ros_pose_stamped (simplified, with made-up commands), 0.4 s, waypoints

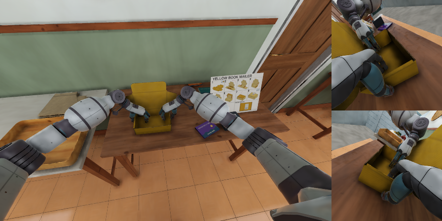R 707 -104 809, 0 11 -99, 3 99 11, 26, tips 22 34 152, 30 81 154, 6 82 154. L 712 101 804, 0 4 -100, 1 100 4, 61, tips 21 -17 153, 30 -102 154, 6 -96 154. Base. Head -9 47. Camera 183 -11 1460, 67 -10 -73, -15 -99 0
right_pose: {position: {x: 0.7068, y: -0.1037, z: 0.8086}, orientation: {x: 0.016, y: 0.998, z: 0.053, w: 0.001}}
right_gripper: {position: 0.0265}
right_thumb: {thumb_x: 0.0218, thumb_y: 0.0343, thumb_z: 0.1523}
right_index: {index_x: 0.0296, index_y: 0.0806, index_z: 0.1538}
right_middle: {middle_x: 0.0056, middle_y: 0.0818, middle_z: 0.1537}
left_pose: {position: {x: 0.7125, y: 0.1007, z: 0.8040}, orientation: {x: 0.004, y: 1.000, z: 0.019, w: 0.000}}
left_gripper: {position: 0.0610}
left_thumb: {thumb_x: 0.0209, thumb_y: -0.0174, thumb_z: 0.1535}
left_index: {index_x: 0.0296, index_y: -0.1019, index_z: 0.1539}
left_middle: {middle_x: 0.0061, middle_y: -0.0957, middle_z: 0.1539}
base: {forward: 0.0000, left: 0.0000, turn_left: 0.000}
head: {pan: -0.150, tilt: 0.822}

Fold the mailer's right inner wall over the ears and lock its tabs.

right_pose: {position: {x: 0.7081, y: -0.1069, z: 0.8016}, orientation: {x: 0.016, y: 0.998, z: 0.063, w: -0.002}}
right_gripper: {position: 0.0050}
right_thumb: {thumb_x: 0.0228, thumb_y: 0.0477, thumb_z: 0.1493}
right_index: {index_x: 0.0297, index_y: 0.0698, index_z: 0.1517}
right_middle: {middle_x: 0.0056, middle_y: 0.0771, middle_z: 0.1526}
left_pose: {position: {x: 0.7120, y: 0.1020, z: 0.7925}, orientation: {x: 0.005, y: 0.999, z: 0.033, w: 0.001}}
left_gripper: {position: 0.0459}
left_thumb: {thumb_x: 0.0212, thumb_y: -0.0226, thumb_z: 0.1532}
left_index: {index_x: 0.0296, index_y: -0.1000, index_z: 0.1544}
left_middle: {middle_x: 0.0060, middle_y: -0.0959, middle_z: 0.1540}
